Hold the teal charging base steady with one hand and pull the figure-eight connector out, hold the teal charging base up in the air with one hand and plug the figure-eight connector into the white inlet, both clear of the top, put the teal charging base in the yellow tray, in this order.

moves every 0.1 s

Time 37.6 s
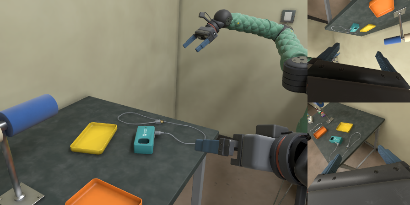C525 R547573553426559468463504593110e696568630 L535576349460546579410465475110e645635275

R502498499 L501499499
R501499498500499500500 L502499502499501501500
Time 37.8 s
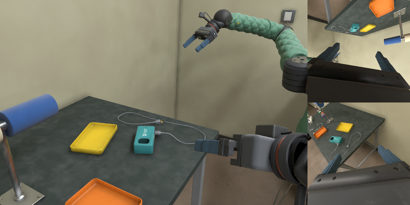C525 R547573553426559467463505593110e696568630 L535576349460546579410465475110e645635275

R499500495501498500500 L502500506497501502495
R496501491502497499500 L501502511495502503500
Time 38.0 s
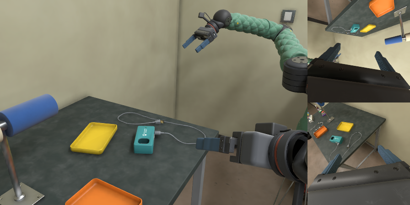C525 R546573552427560467461504592110e695568630 L535577351460548578410462477105e644634275

R493503487503495498500 L501503515492504505494
R490505483503493498500 L501504521489506507500
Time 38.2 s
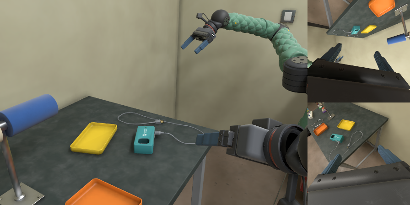C525 R544575549430562465457502590110e690567631 L535578355460551576411457483099e643634276

R489505479504492498500 L501505526487507508495
R488506477505491498500 L502506530486508509500
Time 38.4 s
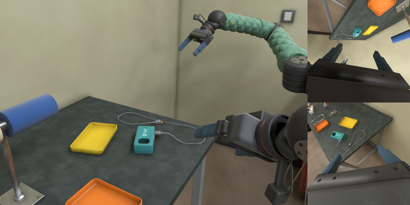C525 R541576545433564463452500588110e683567632 L535579361461556573414450492094e640632277

R488506476505491497500 L502507529485507509494
R488506476504491497500 L502506529485507509500
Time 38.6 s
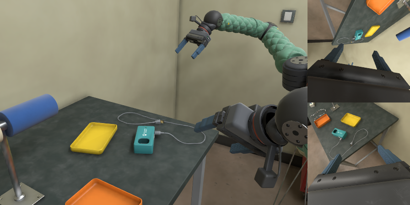C525 R538578540437567461446499584110e675566634 L535581368461561568417444503088e636630278

R488506476504491498500 L501506529485508509495
R488506476505490498500e451505502 L501507530485508509500
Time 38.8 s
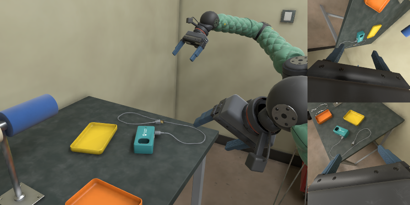C525 R535580535441569458440497580110e666566635 L535583374461566564422439514083e633628280

R488507477505490497500e450507501 L501507529485508509494
R488507477504491497500 L500507529485508509500
